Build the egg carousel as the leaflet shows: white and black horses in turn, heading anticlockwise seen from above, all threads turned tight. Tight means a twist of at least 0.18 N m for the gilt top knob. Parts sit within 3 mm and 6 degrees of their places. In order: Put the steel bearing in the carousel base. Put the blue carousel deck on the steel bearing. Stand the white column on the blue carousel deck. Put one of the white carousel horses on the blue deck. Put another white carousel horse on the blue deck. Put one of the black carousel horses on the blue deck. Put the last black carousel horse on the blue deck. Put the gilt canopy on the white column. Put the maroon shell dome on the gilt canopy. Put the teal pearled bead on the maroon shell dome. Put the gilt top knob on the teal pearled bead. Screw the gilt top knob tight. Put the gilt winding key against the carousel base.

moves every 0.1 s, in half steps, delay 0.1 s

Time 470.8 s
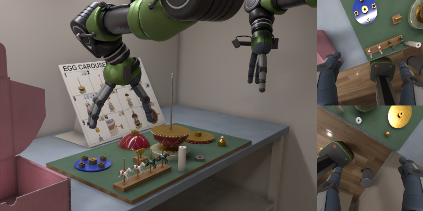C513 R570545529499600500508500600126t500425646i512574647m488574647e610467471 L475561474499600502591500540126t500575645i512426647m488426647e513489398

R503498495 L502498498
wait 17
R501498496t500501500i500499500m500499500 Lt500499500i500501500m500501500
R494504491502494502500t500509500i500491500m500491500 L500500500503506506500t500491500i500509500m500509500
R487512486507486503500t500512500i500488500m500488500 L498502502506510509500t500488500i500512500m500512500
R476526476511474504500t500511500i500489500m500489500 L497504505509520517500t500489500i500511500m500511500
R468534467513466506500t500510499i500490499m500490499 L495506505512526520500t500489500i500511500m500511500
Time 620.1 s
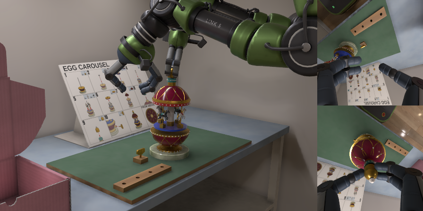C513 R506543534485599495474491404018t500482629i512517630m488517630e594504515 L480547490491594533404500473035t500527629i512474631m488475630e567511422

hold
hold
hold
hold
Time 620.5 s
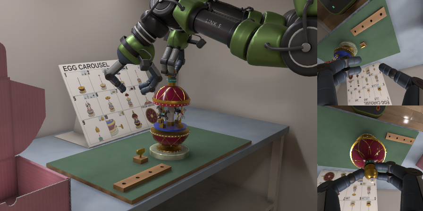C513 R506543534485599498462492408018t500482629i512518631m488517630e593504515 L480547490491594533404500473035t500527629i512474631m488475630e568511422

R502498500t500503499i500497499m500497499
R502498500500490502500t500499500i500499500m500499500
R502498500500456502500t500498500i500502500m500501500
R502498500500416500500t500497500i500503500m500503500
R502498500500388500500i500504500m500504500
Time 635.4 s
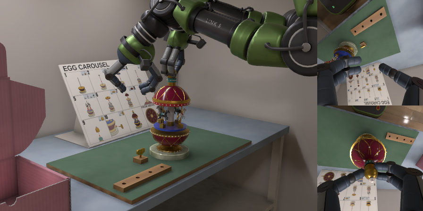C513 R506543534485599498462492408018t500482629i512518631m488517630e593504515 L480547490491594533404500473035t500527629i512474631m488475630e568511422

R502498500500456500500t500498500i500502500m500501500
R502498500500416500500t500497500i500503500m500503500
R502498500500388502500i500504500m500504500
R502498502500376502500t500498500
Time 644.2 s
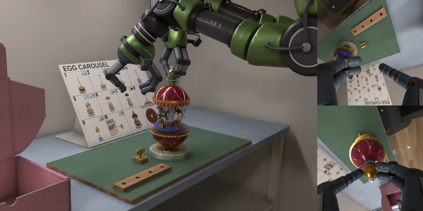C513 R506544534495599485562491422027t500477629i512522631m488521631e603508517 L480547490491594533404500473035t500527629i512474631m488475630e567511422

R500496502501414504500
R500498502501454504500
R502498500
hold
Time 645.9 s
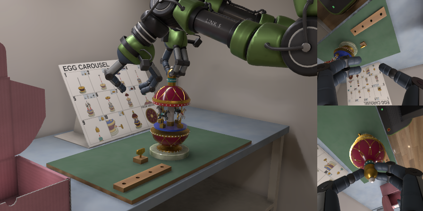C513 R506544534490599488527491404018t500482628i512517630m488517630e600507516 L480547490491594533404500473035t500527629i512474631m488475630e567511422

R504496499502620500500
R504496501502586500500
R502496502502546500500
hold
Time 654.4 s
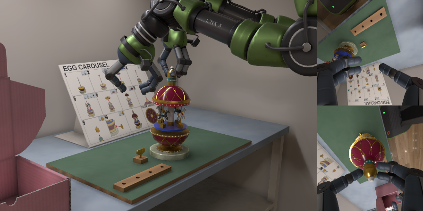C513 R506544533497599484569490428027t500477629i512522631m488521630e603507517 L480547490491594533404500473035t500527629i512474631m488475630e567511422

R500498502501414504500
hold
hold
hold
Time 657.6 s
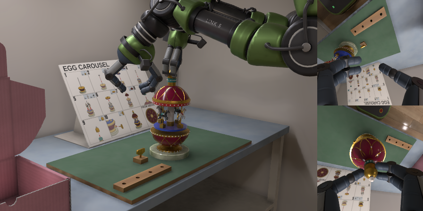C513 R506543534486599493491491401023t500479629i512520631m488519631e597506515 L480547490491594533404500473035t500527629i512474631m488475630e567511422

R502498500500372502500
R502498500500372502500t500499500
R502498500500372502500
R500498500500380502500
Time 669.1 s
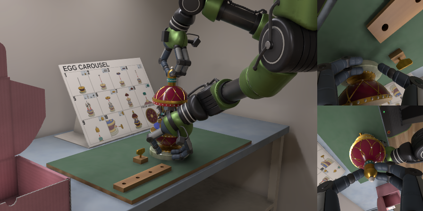C513 R506544534491599487536491407019t500481629i512517630m488517630e600507516 L503600517475592530403476491029t500524630i512477630m488479630e560512430

R502498500502628500500 L501512496
R502498500502606500500 Lm500488507
R502498500502566500500
hold
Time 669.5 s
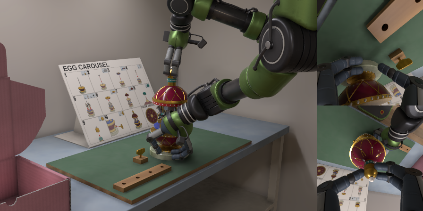C513 R506544534485599497469492405019t500481629i512517630m488517630e593504515 L503600517475592530403476491029t500524630i512477630m488479630e560512430

Lm500487507
hold
Lm500486507
Rt500505498i500496498m500497499
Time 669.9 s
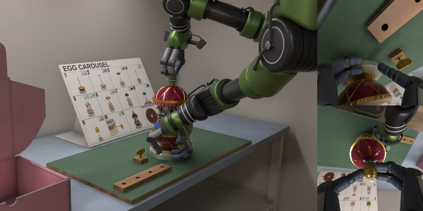C513 R506544534485599498462492408019t500481629i512517630m488517630e592504515 L503600517475592531403476491029t500524630i512477630m488479630e560512430

R500498500500498500500t500502499i500499499m500499499 Lm500485507
R500498500500490500500t500499500i500501500m500501500
R500498500500456500500t500498500i500502500m500502500
R500498500500416500500t500497500i500503500m500503500 Lm500485508
R500500500500388502500i500503500 Lm500484508
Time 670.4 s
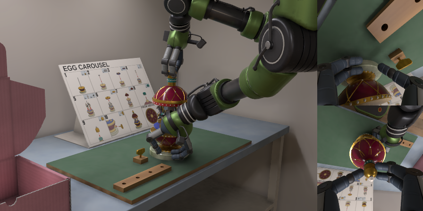C513 R506543534486599494483492402023t500479629i512519631m488519630e595505515 L503600517475592531403476491029t500524630i512477630m488478630e560512430

R500500500500376502500
R500500500500372502500
R500498502500372502500i500501500m500501500 Lm500484507
R500498502500372502500 Lm500483507
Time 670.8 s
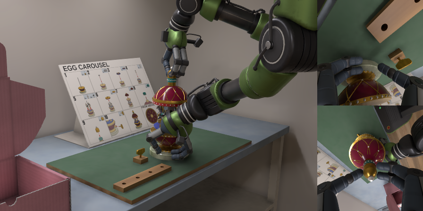C513 R506544533494599485554491416026t500478629i512521631m488521630e602507517 L503600517475592531403476491029t500524630i512477630m488478630e560512430

R500498502500378502500
R500498502501414504500
hold
R502498500500484502500
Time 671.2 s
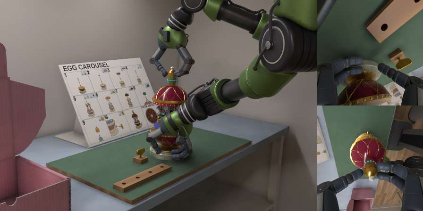C513 R506543534501599484589492456027t500478629i512522631m488521630e603507518 L503600517475592531403476491029t500524630i512477630m488478630e560512430

Rm500501500 Lm500482508
hold
Rt500499500
Rt500504500i500495500m500495500
R500500500500502500500
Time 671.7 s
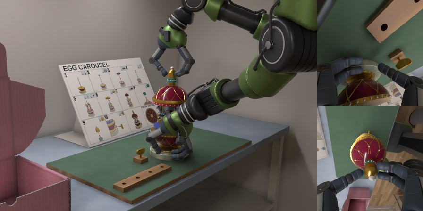C513 R506543534501599484591492459027t500477629i512521631m488522631e603508519 L503600517475592531403476491029t500524630i512477630m488478630e560512430

R502500500500504500500t500504500i500495500m500495500
Ri500500499m500495500 Lm500481507
R502500500500526500500i500499499m500499499
R502500502500564498500t500504498i500497498m500498498
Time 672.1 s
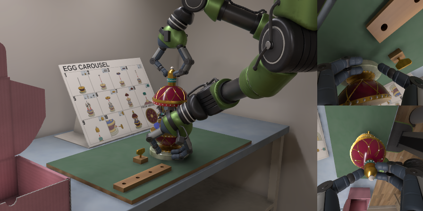C513 R506543533501599484590492457020t500480629i512519631m488517631e603508519 L503600517475592531403476491029t500524630i512477630m488478630e560512430

R502500502500600498500t500505497i500495498m500498498
R502500502500620500500i500496499
R502500502502626500500t500505498i500496499 Lm500481507
R502498502502628502500i500495499m500497499
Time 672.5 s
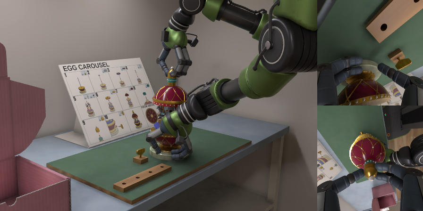C513 R506544534493599485553491416019t500481629i512518630m488517630e602507517 L503600517475592531403477491030t500524630i512477630m488477630e560512430

R504498499502628500500t500506497i500495498m500496499
R504498499502628500500
R502498500502606500500t500507497i500495498
R502498500502566500500
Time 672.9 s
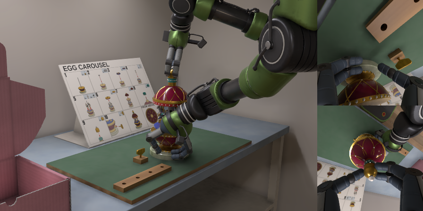C513 R506543534485599496474492404019t500481629i512518630m488516630e594505515 L503600517475592531403476491030t500524630i512477630m488477630e560512430

hold
hold
hold
hold
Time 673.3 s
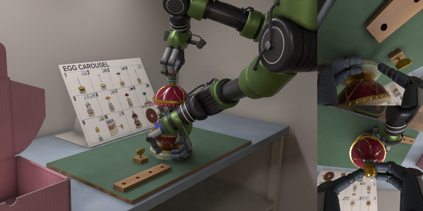C513 R506543534484599498462492408019t500481629i512518631m488516630e593504515 L503600517475592531403476491030t500524630i512477630m488477630e560512430

Rt500505498i500496499m500498499
R504500499500490500500t500502499i500499499m500499499
R504500499500454500500t500499500i500501500m500501500
R504500499498410500500t500498500i500502500m500502500 Lm500481508
R502500500498380500500t500497500i500504500m500504500
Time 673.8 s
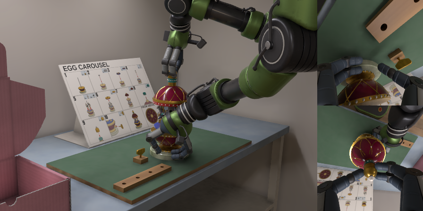C513 R506543534485599496476492403021t500480629i512518631m488517630e594504515 L503600517475592531403477491030t500524630i512477630m488477630e560512430

R502498502500366502500
R500498502500364502500
R500498502503372504500t500499499
R498498502503408504500t500500499m500502500
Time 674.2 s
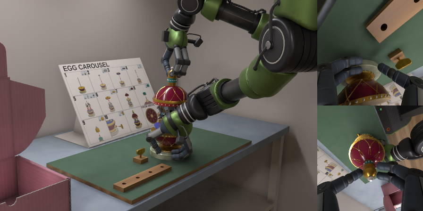C513 R506543533493599485551490414027t500477629i512522631m488520630e601507516 L503600517475592531403476491030t500524630i512477630m488477631e560512430

hold
Rt500500501
Rt500500501
hold
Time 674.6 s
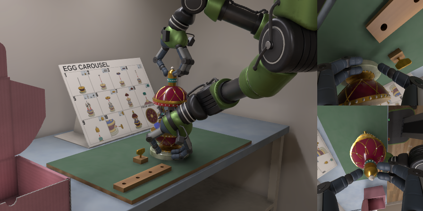C513 R506543534497599485574492434028t500477629i512522631m488522630e603508517 L503600517475592531403477491030t500524630i512477630m488477631e560512430

hold
Rt500505500i500495500m500495500 Lm500481507
R502500500500502500500
Rt500505500i500495500m500495500
R502500500500510500500t500500499i500498500m500495500
R504500499500548498500t500501499m500499500
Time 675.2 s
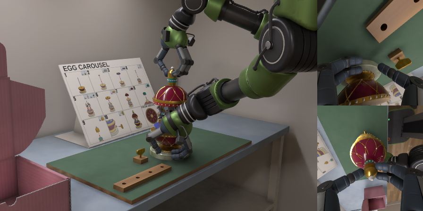C513 R506543534496599485574492433020t500481630i512518631m488518631e604508517 L503600517475592531403477491030t500524630i512477630m488477631e560512430

R504500499498590498500t500504498i500497499m500498499
R502500502500620500500t500508497i500496498m500497498
R502500502500632500500t500509496i500495498
R502500500502636500500m500496498
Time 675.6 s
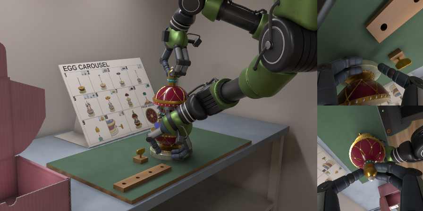C513 R506544534490599487531491406019t500481629i512517631m488516630e600507516 L503600517475592531403477491030t500524630i512477630m488477631e560512430

R504498499502630500500i500495498
R502498500504592499500
R502498500502550500500
hold
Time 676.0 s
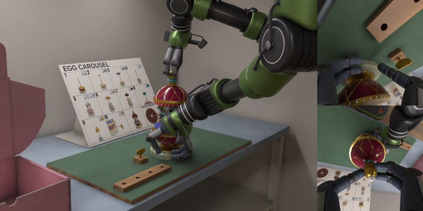C513 R506544534484599497466492406018t500481629i512517631m488516630e593504515 L503600517475592531403477491030t500524630i512477630m488477631e560512430

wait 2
Lm500482507
Rt500504498i500497499m500498499
R502498500500498500500t500501500i500499500m500499500
R502498500500484500500t500498500i500502500m500501500
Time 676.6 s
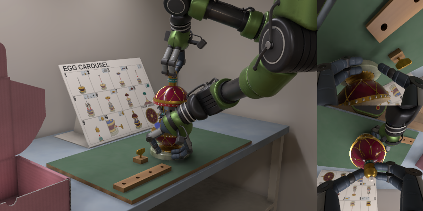C513 R506544534484599498462492408019t500481629i512517631m488517630e593504515 L503600517475592531403477491030t500524630i512477630m488477631e560512430

R502500500500458500500t500497500i500503500m500503500
R502500500500434500500t500497500i500504500m500504500
R502500500500422500500
R502500502502432500500
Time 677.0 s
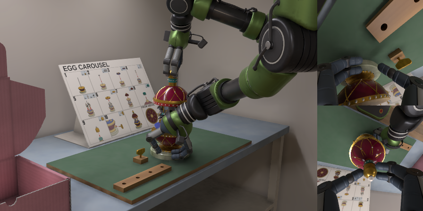C513 R506543534486599493487491401025t500478630i512520631m488520631e597506515 L503600517475592531403477491030t500524630i512477630m488477631e560512430

hold
R502500502500482502500m500501500 Lm500483507
hold
hold
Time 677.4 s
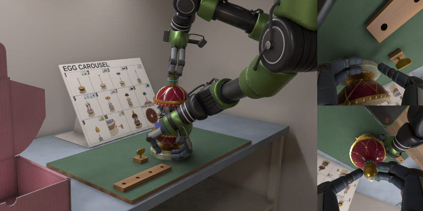C513 R507544534488599491512492401027t500477630i512521631m488521631e599506516 L503600517475592531403477491030t500524630i512477630m488477631e560512430

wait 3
R500500500
hold
hold
Lm500484507
hold
hold
R500500502500502500500t500505500i500495500m500495500
hold
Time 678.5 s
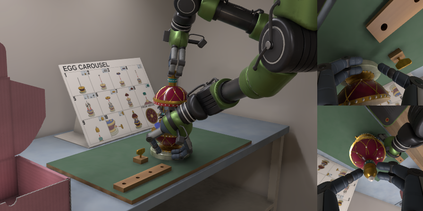C513 R506544534487599490512492401027t500477630i512521631m488521631e599506516 L503600517475592531403477491030t500524630i512477630m488477631e560512430

R502500502500504500500t500505500i500495500m500495500
R502500500t500500499i500499500m500495500
R502502500500504500500t500504497i500497498m500497498
R502504500500508500500t500512493i500491495m500492496
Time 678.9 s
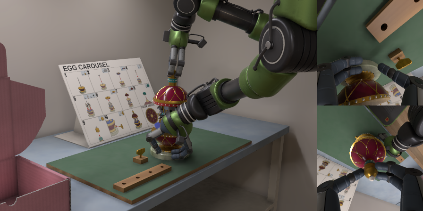C513 R506544534487599491510492401020t500481630i512518631m488517631e599506516 L503600517475592531403477491030t500524630i512477630m488477631e560512430

R502504500500528500500t500517489i500487493m500489493
R502502500500552500500t500514493i500489495m500491496 Lm500485507
R504502499500570500500t500513493m500492496
R504502499502574500500t500514492i500487494m500491495
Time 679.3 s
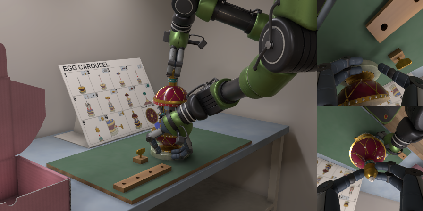C513 R506544534486599492496492400017t500482628i512518631m488515630e598506515 L503600517475592531403477491030t500524630i512477630m488477631e560512430

R504502499502554500500t500516491i500486493m500489495
Rt500517490i500484492m500488494
hold
hold
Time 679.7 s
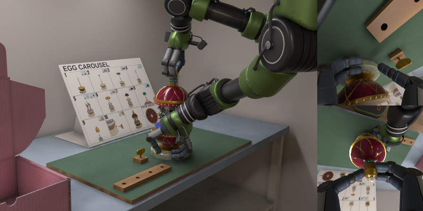C513 R506544535484599498463492407017t500482628i512518631m488515630e593504515 L503600517475592531403477491030t500524630i512477630m488477631e560512430

hold
R502500500t500513492i500488494m500491495
R502498500500494500500t500505498i500496499m500497499
R502498500500470500500t500499500i500501500m500501500
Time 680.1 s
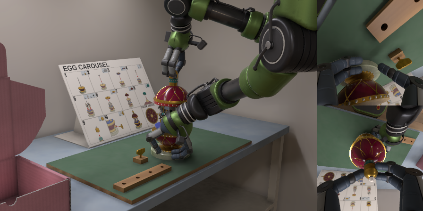C513 R507544535484599498463492408017t500482628i512518631m488515630e593504515 L503600517475592531403477491030t500524630i512477630m488477631e560512430

R502496500500444500500t500498500i500502500m500502500
R502496500500426500500t500497500i500504500m500503500
R502496500500424500500t500497500m500503500
R500498502502446500500
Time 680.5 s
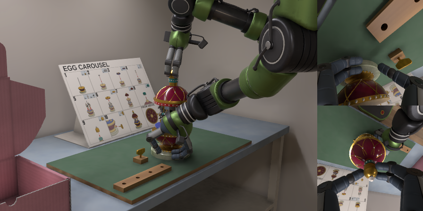C513 R507544534486599492493491401023t500479629i512521631m488518630e598506515 L503600517475592531403477491030t500524630i512477630m488477631e560512430

R500498502502470502500 Lm500485507
R500500502500490502500m500502500
Rm500502500 Lm500486507
Rm500502500
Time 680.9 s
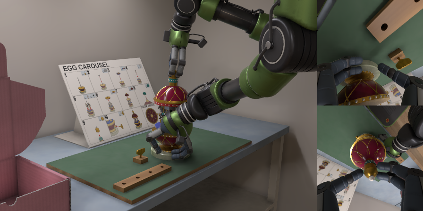C513 R507544534487599491512492401027t500477629i512522631m488520631e600506516 L503600517475592531403477491030t500524630i512477630m488477631e560512430

Rt500500501
Rt500504501i500495500m500495500
R502500500500502500500m500495500
Rt500505500i500495500m500495500
R502500500500504500500t500501500i500499500m500499500
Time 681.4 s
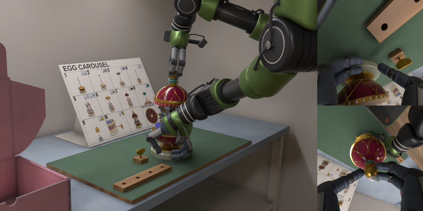C513 R507544534487599490511492401021t500480630i512519631m488518631e600506516 L503600517475592531403477491030t500524630i512477630m488477631e560512430

Rt500507496i500495497m500495498
R500504500500504500500t500514491i500489494m500490495
R502504500500516500500t500518487i500485492m500486492
R502504500500540500500
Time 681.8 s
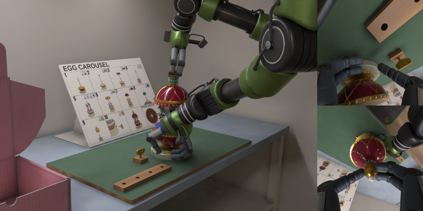C513 R507544534487599491509492401018t500482628i512518630m488516630e599506516 L503600517475592531403477491030t500524630i512477630m488477631e560512430

R502502500500562500500t500517489m500487493
R502502500500576500500
R502502500502566500500t500516491i500485493
R500500500502542500500
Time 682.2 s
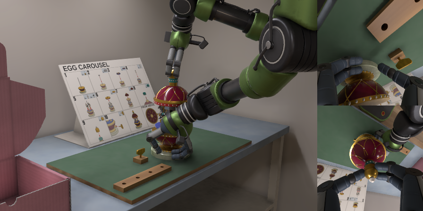C513 R507544535484599495475491404017t500483627i512518630m488517630e595505515 L503600517475592531403476491030t500524630i512477630m488477631e560512430

hold
hold
hold
hold
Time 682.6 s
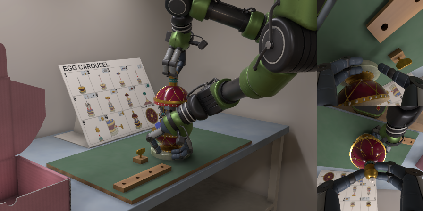C513 R507544535484599497463492408017t500483627i512517630m488517630e594504515 L503600517475592531403476491030t500524630i512477630m488477631e560512430

Rt500508496i500492497m500492497
R498498500500494500500t500499500i500499500m500499500
R498498500500472500500t500499500i500501500m500501500
R498498500500446500500t500498500i500503500m500503500
R500498500502428500500t500498500i500504500m500503500
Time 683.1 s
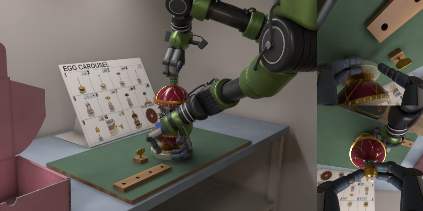C513 R507544535485599495476491403021t500481628i512519631m488518631e595505515 L503600517475592531403477491030t500524630i512477630m488477631e560512430

R500498500502424500500m500503500
R502498500502444500500
hold
Rt500499500m500501500
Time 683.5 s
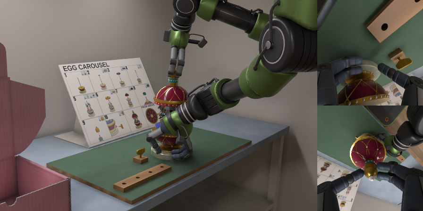C513 R507544534488599491509492401025t500479628i512522631m488521631e599506516 L503600517475592531403477491030t500524630i512477630m488477631e560512430

Rt500499501
Rt500498501
hold
Rt500504501i500495500m500495500
hold
R500500500498502500500t500505500i500495500m500495500
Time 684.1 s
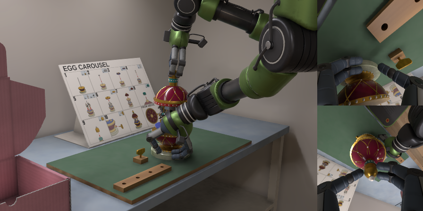C513 R507544534488599491511492401021t500480630i512519631m488519631e599506516 L503600517475592531403477491030t500524630i512477630m488477631e560512430

R500500500498504500500t500500499i500495500m500495500
Rt500507496i500495497m500495497
R500504500500504500500t500514491i500490494m500490494
R500504502500516500500t500519488i500486492m500487492
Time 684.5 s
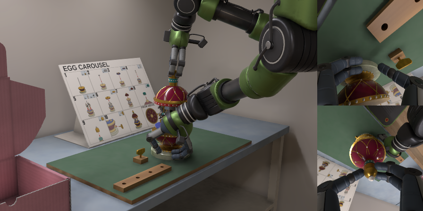C513 R507544534487599490509492401018t500482629i512518631m488516630e599506516 L503600517475592531403477491030t500524630i512477630m488477631e560512430

R502504500500540500500
R502502500502562500500m500487493
R502502500502576500500
R502502500502568500500
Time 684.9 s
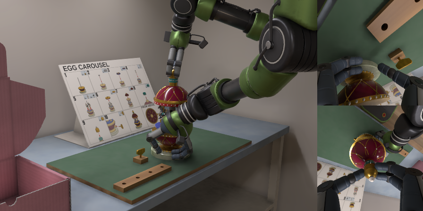C513 R507544534485599494480491402017t500483628i512518630m488516630e596505515 L503600517475592531403476491030t500524630i512477630m488477631e560512430

hold
R500502500502520500500
hold
hold
